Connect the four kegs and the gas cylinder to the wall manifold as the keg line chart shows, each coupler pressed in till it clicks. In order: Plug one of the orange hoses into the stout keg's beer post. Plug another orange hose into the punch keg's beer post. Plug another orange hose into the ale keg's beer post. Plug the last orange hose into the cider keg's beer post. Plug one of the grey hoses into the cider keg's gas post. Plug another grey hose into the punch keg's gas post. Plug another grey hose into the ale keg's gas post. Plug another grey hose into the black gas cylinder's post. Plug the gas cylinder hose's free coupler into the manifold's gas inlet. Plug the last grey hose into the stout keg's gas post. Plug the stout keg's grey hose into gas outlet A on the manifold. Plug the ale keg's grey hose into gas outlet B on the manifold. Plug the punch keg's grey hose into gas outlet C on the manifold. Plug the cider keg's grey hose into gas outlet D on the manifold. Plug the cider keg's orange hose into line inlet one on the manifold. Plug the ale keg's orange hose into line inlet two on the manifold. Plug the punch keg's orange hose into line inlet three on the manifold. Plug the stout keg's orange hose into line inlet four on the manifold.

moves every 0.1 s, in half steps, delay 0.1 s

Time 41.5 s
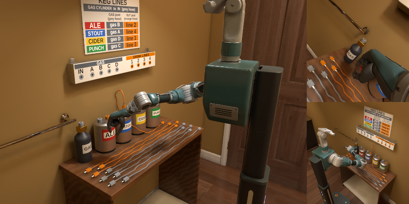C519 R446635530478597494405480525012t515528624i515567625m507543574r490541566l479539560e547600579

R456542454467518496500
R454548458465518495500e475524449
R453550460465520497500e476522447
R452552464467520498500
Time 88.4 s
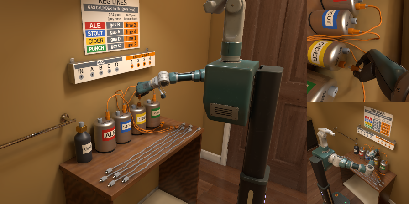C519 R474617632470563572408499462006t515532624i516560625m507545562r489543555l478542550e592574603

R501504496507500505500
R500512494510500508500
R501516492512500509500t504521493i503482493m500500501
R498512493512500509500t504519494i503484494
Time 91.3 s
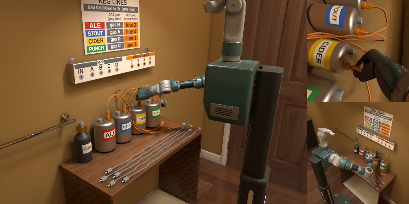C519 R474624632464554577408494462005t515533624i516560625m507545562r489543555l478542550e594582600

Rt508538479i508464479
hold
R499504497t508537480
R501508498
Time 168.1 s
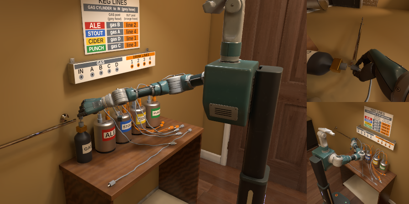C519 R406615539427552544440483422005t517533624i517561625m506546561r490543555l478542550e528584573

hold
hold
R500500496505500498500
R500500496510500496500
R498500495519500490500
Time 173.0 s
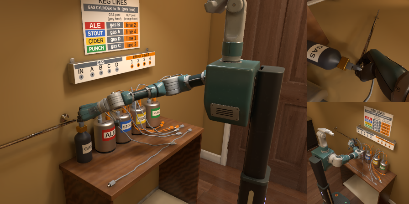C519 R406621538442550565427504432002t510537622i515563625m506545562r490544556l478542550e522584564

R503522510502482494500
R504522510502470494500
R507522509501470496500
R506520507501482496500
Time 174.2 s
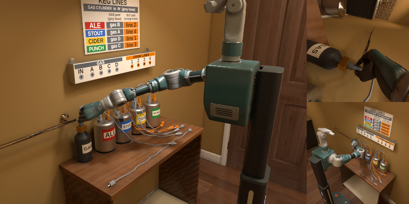C519 R406621539424549543453505412002t510537623i515563625m506545562r490544556l478542550e525575573

R503522499501522496500
R503522497501536496500
R501522498501540496500
R501522498501542496500
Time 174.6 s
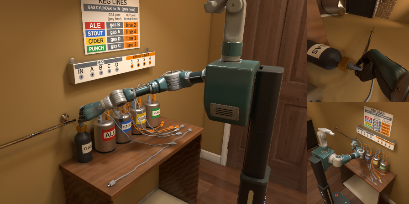C519 R406622539428549549446504416002t510536623i515562625m506545562r490544556l478542550e525580571

R500522500501542496500
R502522501501536496500
R503520503501524496500
R506520507501502496500
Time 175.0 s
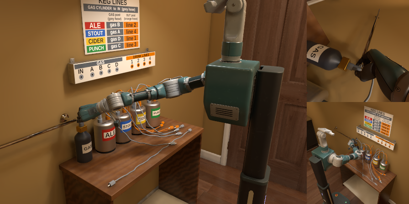C519 R405622539443550565426504432003t509535623i516561624m506545562r490544556l478542550e522587563

R507520509501482496500
R507520509502472494500
R507520509502472494500
R508520507501482496500
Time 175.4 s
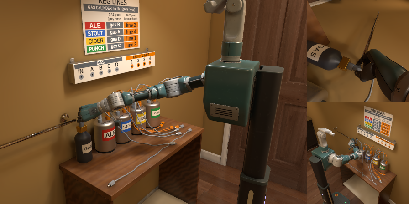C519 R405622539437550560433504426003t510535623i516561624m506545562r490544556l478542550e524586566

hold
hold
R506522507502484494500
R505522509502470494500e502454527
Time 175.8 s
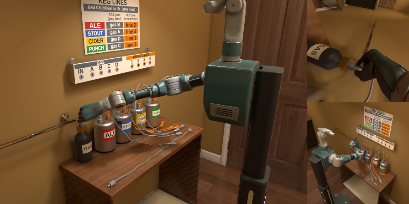C519 R405622539432549555439504421003t510536623i515562624m506545562r490544556l478542550e525584569

R507522509501466496500e498438527
R505522509500472496500e493440517
R503524503500496496500
R502524501501522496500
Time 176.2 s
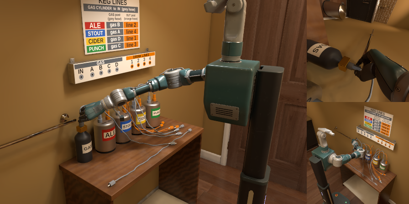C519 R406622540422549539457504410003t511536623i515562624m506545562r490544556l478542550e525574573

R501524498502538494500
R501524498502542494500
R500524500501542496500
R502524501501540496500
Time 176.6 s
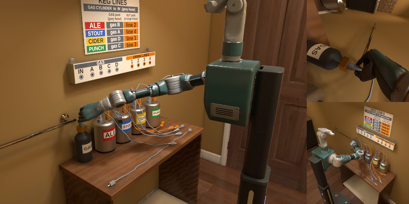C519 R405622539432550554440504420003t510535623i516561624m506545562r490544556l478542550e525584568

R501522503501534496500
R503522503501526496500
R506522507503504497500
R505522509501482496500
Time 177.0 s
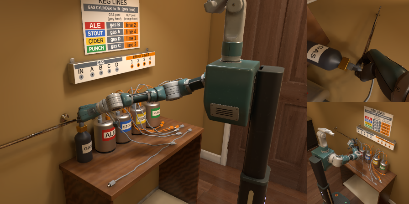C519 R405622539445550567425504434003t509534623i516560624m506545562r490544556l478542550e522589561

R506522511502470494500
R508522512502470494500
R507522509501482496500
hold
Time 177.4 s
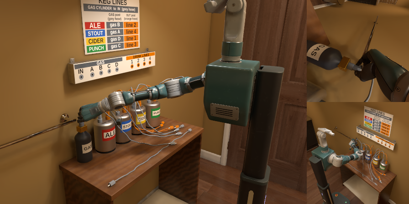C519 R405622539434549556437505422003t510535623i516561624m506545562r490544556l478542550e525587567

hold
R503520503t507529487i505471487
R503518503t503511497i502489497
R502514501t500499500i500501500
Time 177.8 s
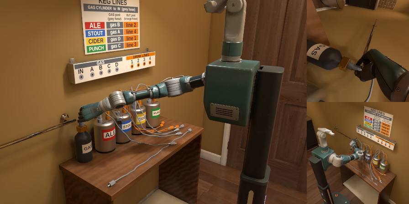C519 R405622540432549554439504421003t510535623i516562624m506545562r490544556l478542550e526586568

R503508499t500499500
R501500498t501498500i500501500
R502490494t501498500i500501500
R509486488t501493500i500505500m500500502r500499501l500499501
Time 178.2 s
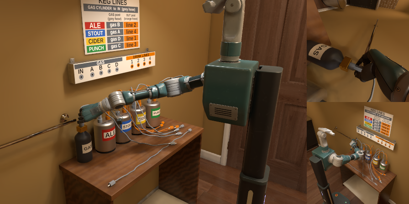C519 R405623540433550555439505421007t510533623i515565625m506545562r490544556l478542550e525586568

R515484484t503492500i500507500r500498505l500499503
R526484478498500499500t504494501i500505501m500498507r500499504l501497504
R536482469496500499500i500501501m500498508r500498507l501498505
R550482460493500497500t502499501i500497500m500499507l501499503
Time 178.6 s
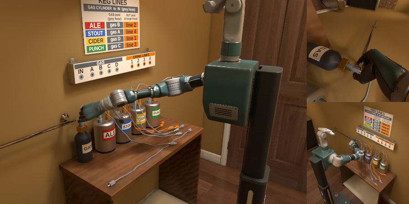C519 R409620537433551554439505421017t513525624i515571625m506543567r490542560l478539554e526586569

R562484452488502493500m500501505r500500503e518502520
R573490447482502491500t501500500i500498500m500500502r500500502l500500502
R577492442480502490500m500501502r500500502
R582496440477504487500
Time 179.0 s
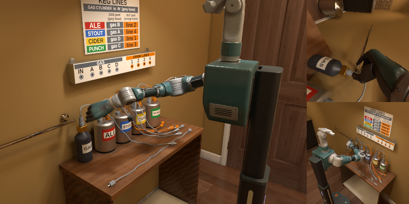C519 R422617527436559549439500421016t515525625i515569626m506543573r490541564l478539557e531587574

R584496441478506485500l501500502
R585500443478506485500
R585500448478508485500
R586502461481512484500
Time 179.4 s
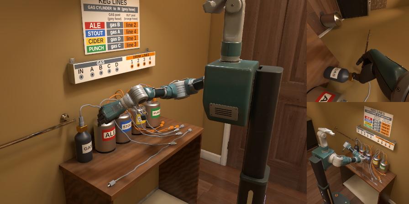C519 R440617515444572541436494424016t515525624i515569626m506544574r490541566l479539559e535592575

R586504478483514483500
R585506502486518481500e531510519
R586508521488524482500e537508525
R587510536490528483500
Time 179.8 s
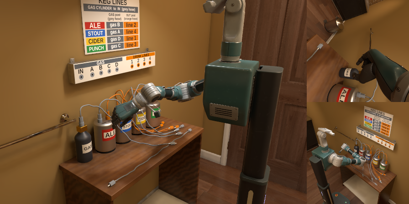C519 R458618513458583537427493432016t515525624i515569626m506544574r490541566l479539559e541596577

R587512545492530482500
R586510549494532483500
R583512550496532483500
R582512549498534484500
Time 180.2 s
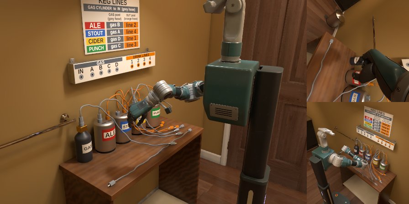C519 R477620523475589539414498449016t515525624i515569626m506544574r490541566l479539559e551598583

R579514551498534484500
R573516550498536484500
R564518549500536485500
R557522546501536486500e537498515
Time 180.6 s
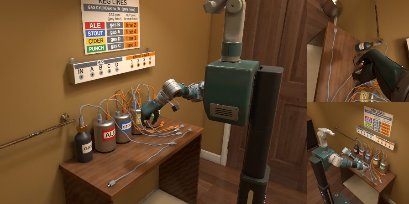C519 R493623534495592540404507471016t515525624i515569626m506544574r490541566l479539559e562599587

R549526545501536487500e535498510
R543528543503536488500e531502508
R540530540503536486500
R537532536503536486500
